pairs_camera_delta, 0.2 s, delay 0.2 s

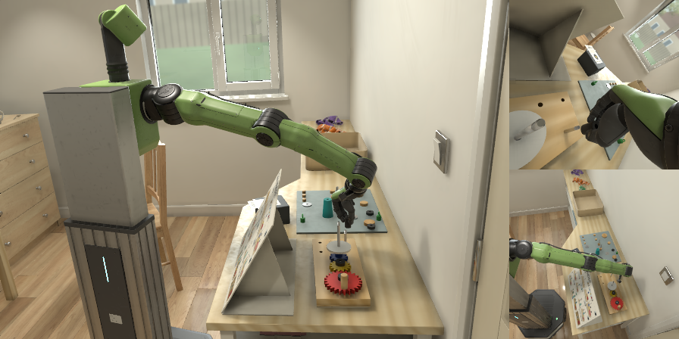R 294 157 1373, 28 86 43, -47 -26 84, 12, tips 15 32 124, 23 58 125, 5 59 126, -10 44 56. Base. Camera 737, -6 -94 -32

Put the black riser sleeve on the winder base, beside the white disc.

position x=-4 y=+2 z=-1 rotation rx=+0.2 ry=-0.2 rz=+0.6 grip=-12 thumb thumb_x=+0 thumb_y=+13 thumb_z=-4 index index_x=-1 index_y=-5 index_z=-2 middle middle_x=+0 middle_y=-8 middle_z=-3 ring ring_x=+0 ring_y=+0 ring_z=+0 | base forward=+0 left=+0 turn_left=+0.0
